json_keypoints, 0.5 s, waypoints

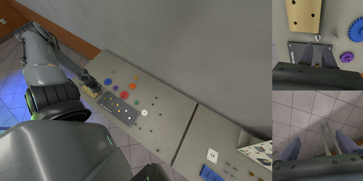R 20 -440 95, 0 0 -100, 0 100 0, 94. L 85 521 80, 0 0 -100, 97 25 0, 27. Base. Head 54 69. Camera 193 45 928, 21 29 -93, 81 -59 0
{"right": {"points": [20.1, -439.8, 215.1, 20.0, -496.8, 95.0, 20.1, -382.8, 95.1]}, "left": {"points": [85.1, 521.7, 199.9, 107.8, 527.2, 79.9, 62.8, 515.5, 79.9]}, "base": [0.0, 0.0, 0.000], "head": [0.944, 1.201]}

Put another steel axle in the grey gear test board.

{"right": {"points": [20.2, -440.3, 215.1, 20.2, -497.3, 95.1, 20.2, -383.3, 95.1]}, "left": {"points": [83.7, 526.1, 156.0, 106.6, 532.1, 36.0, 61.7, 520.0, 35.9]}, "base": [0.1, 0.1, 0.000], "head": [0.941, 1.201]}
